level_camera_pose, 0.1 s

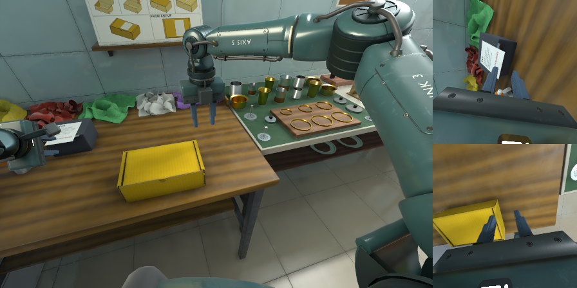R -37 298 462, 0 100 -1, 96 1 28, 40. L -475 343 402, -21 65 73, 19 76 -62, 30. Base. Camera 439, 0 64 77, 100 0 0
R491575365500600499596501528040 L381586350479565573519576438030 B500500500

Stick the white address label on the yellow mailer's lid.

L380587354
